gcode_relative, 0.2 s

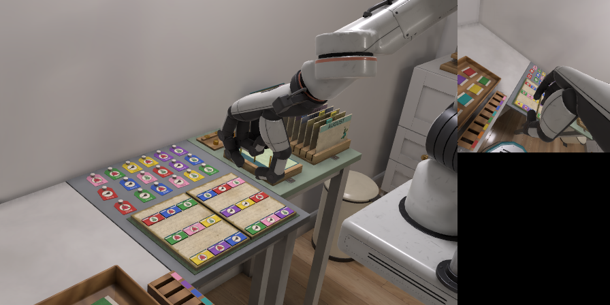R 284 368 335, 0 0 -100, 100 0 0, 16, tips 24 40 155, 25 93 156, 9 61 106, -14 57 94, -30 56 84. Base. Camera -253 1001 825, 60 -64 -48, -69 -72 9

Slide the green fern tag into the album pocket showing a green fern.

G91 G1 X7.5 Y2.2 Z-0.5 A0.1 B-0.3 C0.0 S16.3
